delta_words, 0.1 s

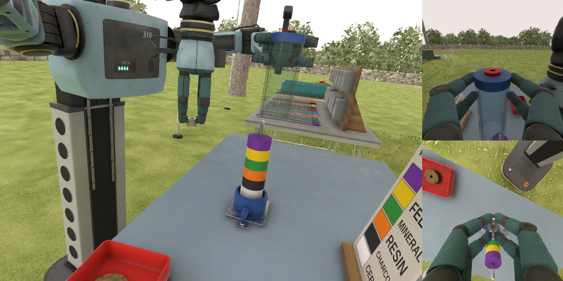R -26 113 474, 1 100 0, -9 0 100, 0, tips 18 -5 131, 19 9 131, -19 8 131, -19 -7 131. L 134 -20 486, -18 0 -98, -98 0 18, 51, tips 19 33 130, 19 -34 131, -19 -34 131, -19 34 131. Base. Camera 320, 3 32 95, 100 -9 0

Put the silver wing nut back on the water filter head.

R right 0 tipaway 0t500516491i500476487m500477487r500521487 L left 18 down 16 away 4 tipaway 0 close 15t500486497i500525494m500524494r500476493 B500500500
